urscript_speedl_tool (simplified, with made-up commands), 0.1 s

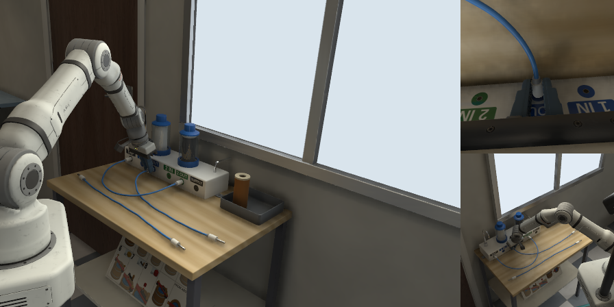R -272 574 1392, 22 94 25, -77 1 64, 14. Camera 616, 3 33 94, 100 -8 0

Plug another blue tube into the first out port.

speedl(in_tool([-0.013, -0.001, 0.005, 0.00, 0.00, 0.00]), a=5)
rq_move(254)
